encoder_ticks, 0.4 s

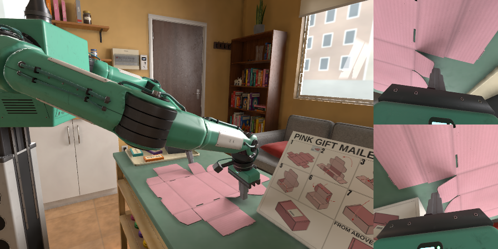R joints 71 21 -93 61 80 -60 20, 736 -121 38, 14 16 -98, -37 93 10, 0. L joints 71 42 -102 101 56 -64 100, 583 204 38, 24 2 -97, -49 87 -11, 0. Torso joints 727. Base. Camera 476 -792 436, 8 98 -21, 100 -8 1
2850,2289,989,2742,2959,1367,2280,0,2859,2522,882,3195,2682,1317,3188,0,727,0,0,2048

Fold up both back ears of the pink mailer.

2842,2221,1060,2602,3121,1231,2100,0,2847,2544,937,3153,2855,1436,3008,0,726,0,0,2048
